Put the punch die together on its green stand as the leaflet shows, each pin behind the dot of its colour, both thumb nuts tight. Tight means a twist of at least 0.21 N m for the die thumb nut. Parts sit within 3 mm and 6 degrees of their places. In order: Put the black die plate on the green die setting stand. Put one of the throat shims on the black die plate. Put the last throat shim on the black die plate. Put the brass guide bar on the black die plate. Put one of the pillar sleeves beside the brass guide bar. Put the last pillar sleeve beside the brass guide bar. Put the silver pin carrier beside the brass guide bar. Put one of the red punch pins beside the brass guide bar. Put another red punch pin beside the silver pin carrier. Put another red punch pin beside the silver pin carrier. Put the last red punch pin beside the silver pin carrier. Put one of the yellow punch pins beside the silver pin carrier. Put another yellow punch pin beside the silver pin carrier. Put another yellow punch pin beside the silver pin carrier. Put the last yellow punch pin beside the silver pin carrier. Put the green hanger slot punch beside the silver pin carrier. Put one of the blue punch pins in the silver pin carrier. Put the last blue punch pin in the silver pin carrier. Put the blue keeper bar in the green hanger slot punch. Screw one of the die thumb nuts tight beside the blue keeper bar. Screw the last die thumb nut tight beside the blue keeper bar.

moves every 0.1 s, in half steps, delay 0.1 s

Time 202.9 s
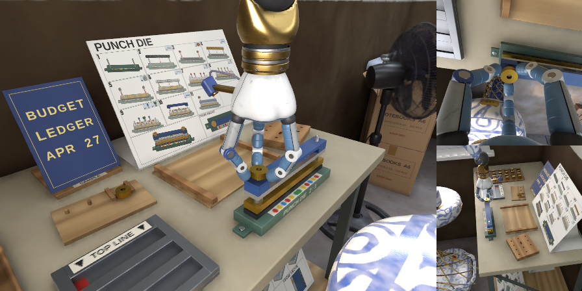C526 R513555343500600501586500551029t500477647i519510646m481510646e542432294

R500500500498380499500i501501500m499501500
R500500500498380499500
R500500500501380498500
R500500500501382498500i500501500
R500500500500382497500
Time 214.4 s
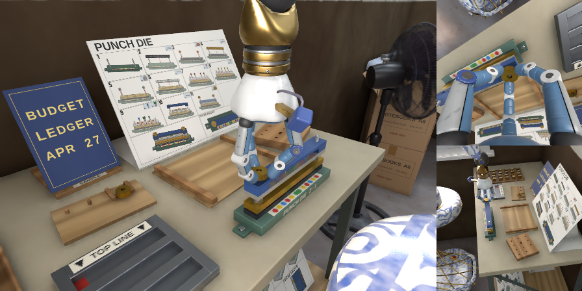C526 R514555343500600501406499534021t500481646i517508646m484509646e549432301

R497498500502618501500
R499498502502622501500
R499500502500622503500
R499500502500620503500
R499498502500618503500
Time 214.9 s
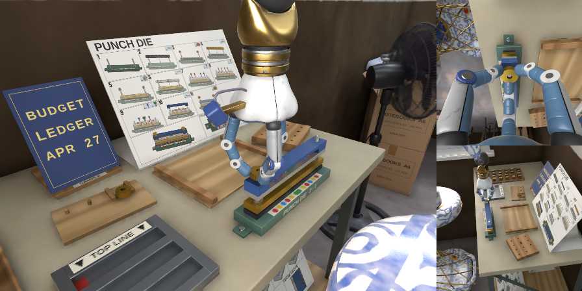C526 R513556342500600501488499599021t500482646i517508646m484509646e546432298

R499498502500618503500
R499500502502620501500
R499500502502620501500
R499498502500620503500
R502500501499620502500e479506482
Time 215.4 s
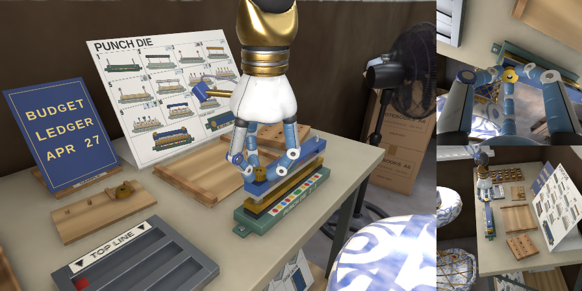C526 R513556342500600502584499555021t500482646i516509646m483509646e543432295

R502500501500620500500
R502500501500620500500
R502500501502618501500
R501500498502616501500
R501500498500598500500
